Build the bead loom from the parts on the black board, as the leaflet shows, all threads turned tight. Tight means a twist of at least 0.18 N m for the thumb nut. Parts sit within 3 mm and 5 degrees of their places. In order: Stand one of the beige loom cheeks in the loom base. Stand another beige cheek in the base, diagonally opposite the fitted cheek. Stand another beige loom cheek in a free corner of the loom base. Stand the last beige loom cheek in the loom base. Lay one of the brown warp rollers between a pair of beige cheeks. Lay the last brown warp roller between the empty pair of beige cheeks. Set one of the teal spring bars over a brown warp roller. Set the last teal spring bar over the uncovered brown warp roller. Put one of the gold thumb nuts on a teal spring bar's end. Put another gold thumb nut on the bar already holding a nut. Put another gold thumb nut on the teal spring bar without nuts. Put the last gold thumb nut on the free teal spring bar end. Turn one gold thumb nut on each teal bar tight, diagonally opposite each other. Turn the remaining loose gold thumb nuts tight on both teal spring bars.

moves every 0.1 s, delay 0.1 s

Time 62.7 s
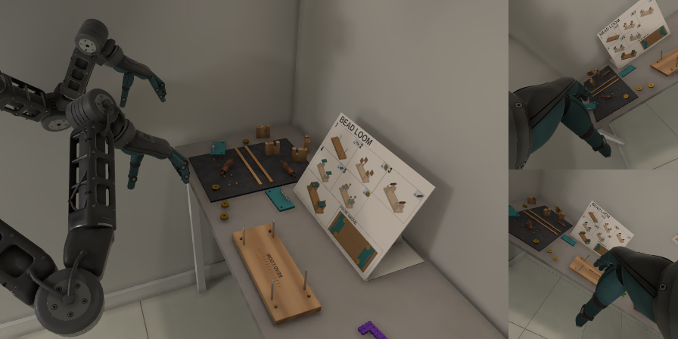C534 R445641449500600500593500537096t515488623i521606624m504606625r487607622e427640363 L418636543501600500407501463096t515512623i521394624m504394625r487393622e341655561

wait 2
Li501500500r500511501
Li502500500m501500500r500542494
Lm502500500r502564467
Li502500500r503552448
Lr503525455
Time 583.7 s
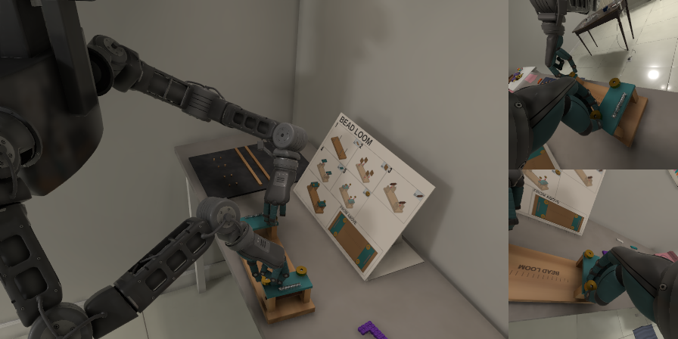C534 R508692422500600500600500491019t515528624i524561625m506562626r490543555e417662363 L514691476500600500527500596017t518470624i524438625m507439625r490457556e458646559

L500499500500504500500
L500499500500504500500t496471489
L500499500500504500500
L500499500500504500500
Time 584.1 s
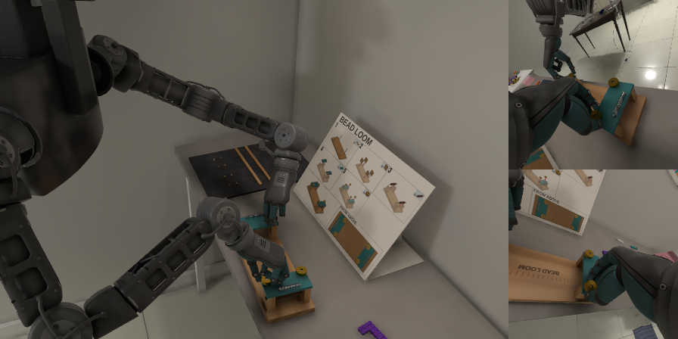C534 R508692422500600500600500491019t515528624i524561625m506562626r490543555e417662363 L514691476501600500532500595017t518470624i524438625m506439625r490457556e459646558

L500500500500505500500
L500500500500504500500
Lt494471488m499512495
hold
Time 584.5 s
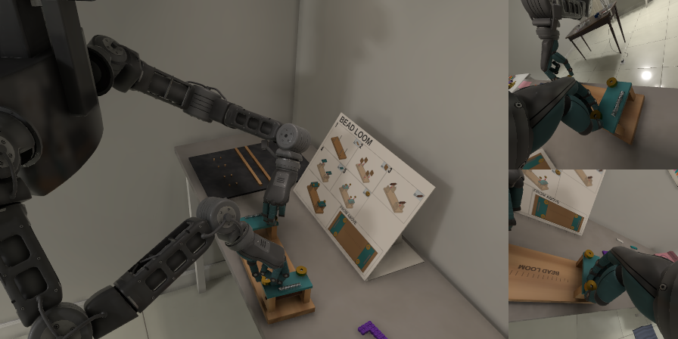C534 R508692422500600500600500491019t515528624i524561625m506562626r490543555e417662363 L514691476501600500536500593017t519470624i524438625m506439625r490457556e460645557

hold
L500499500500503500500
L500499500500505500500
L499499500500505500500t493472489
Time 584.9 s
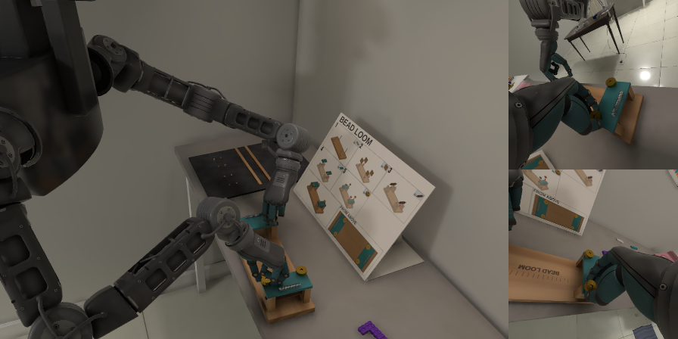C534 R508692422500600500600500491019t515528624i524561625m506562626r490543555e417662363 L514691476500600500538500592017t518470624i524438625m505439625r490457556e460645557

L499500500500505500500
L499500500500505501500
L499499500500504501500
hold
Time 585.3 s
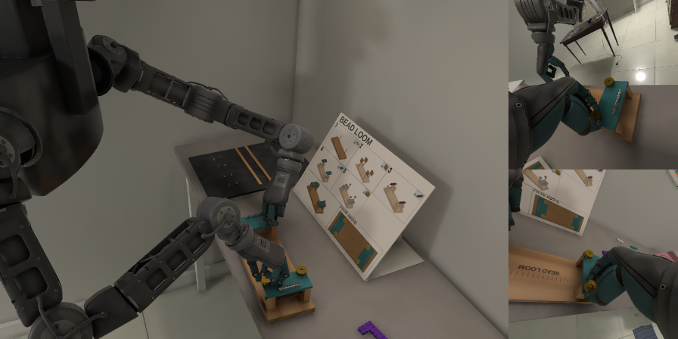C534 R508692422500600500600500491019t515528624i524561625m506562625r490543555e417662363 L514691476500600500544500590017t513470624i524437625m505439625r490457556e461645555

L499500500500502500500
hold
hold
L499500501500502500500
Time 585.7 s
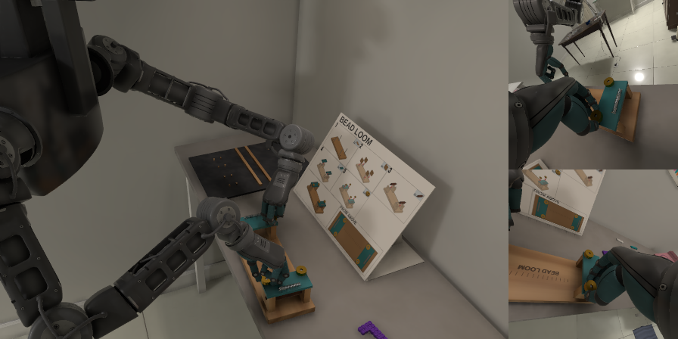C534 R508692422500600500600500491019t515528624i524561625m506562625r490543555e417662363 L514691476500600500545500589014t508468623i524437625m505441625r490457556e461645555

L499499501500503500500t506474490i498516494
L499499501501504500500
L499499502501505500500t508476491
L500499502500505500500t511478492i496517494
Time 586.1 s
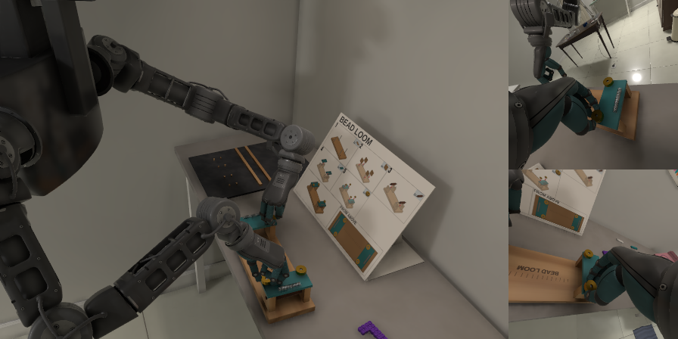C534 R508692422500600500600500491019t515528624i524561625m506562625r490543555e417662363 L514691476500600500549500587010t505465622i525438625m505442624r490457556e462645554

L500500503500504500500t513478491m500511495
Lt511485495
hold
L500502504501500501500t511485494i497517494
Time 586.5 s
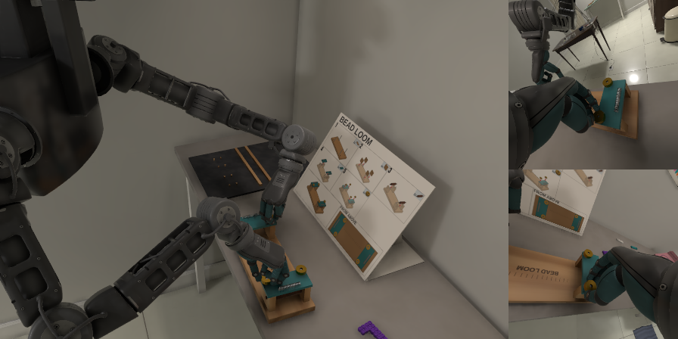C534 R508692422500600500600500491018t515528624i524561625m506562625r490543555e417662363 L514690476501600499553500585000t507455619i524438625m506445623r490457556e462644553

Lt511484494i497518494m499511495
hold
L500501504
L500493503t511483492i495519493m499512494
Rt502516495m499494498 L500484502
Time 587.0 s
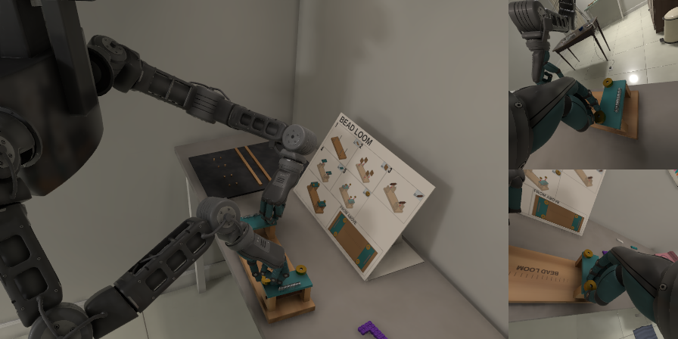C534 R508692422500600500600500491018t515528624i524561625m506562625r490543555e417662363 L514690475501600499553500585000t507454620i526439626m506445624r490457556e463644553

L501478502500500500500t511483493i496517494
L501480499m501513494
L500488498t503508505i501496503m502501501r500503510
Lt503507505i501497503m502502501
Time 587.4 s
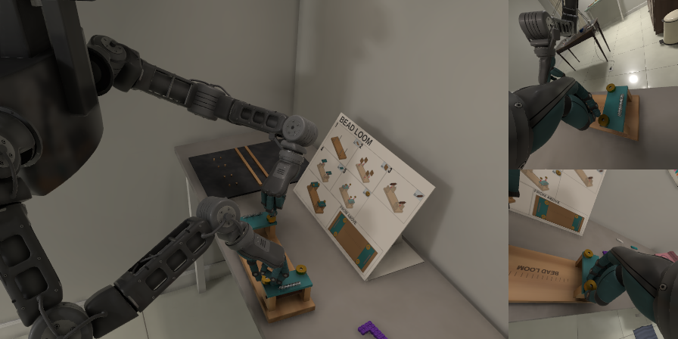C534 R508692422500600500600500491018t515528624i524562626m506561625r490543555e417662363 L513683476500600499553500585000t512451619i523452622m505446624r490457556e464642553

Li501499502m500505500
Lt502502501i499500500m500503499
Lt502487495i498507497m499508496r500499498
Lt501494498i499503499m500504498r500500497
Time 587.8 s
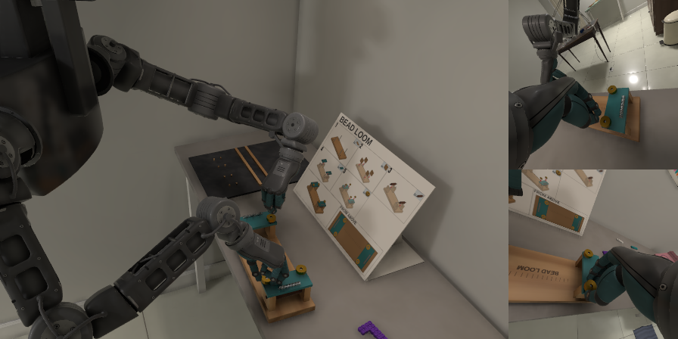C534 R508692422500600500600500491018t515529624i524562626m506561625r490543555e417662363 L513682476500600500553500585000t514457623i523449625m506448625r490460566e464642553

Lt501498500i500502500m500503499r500500497
R500500499 Lm500502499r500500497
Lr500500497
Lt501497499r500499498
Lm500503499
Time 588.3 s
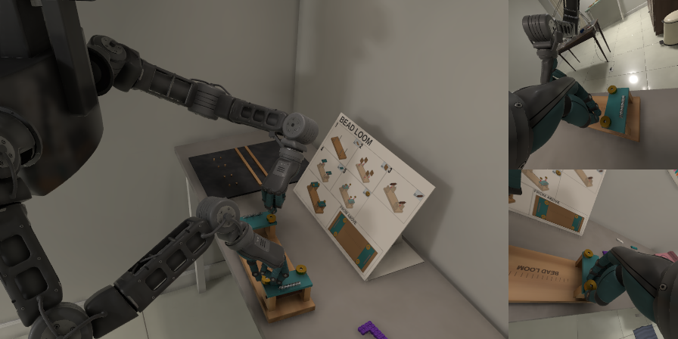C534 R508692422500600500600500491018t515529624i524562626m506561625r490543555e417662363 L513682476500600500553500585000t514457624i524449626m507448625r490459561e464642553

hold
hold
hold
L501499499
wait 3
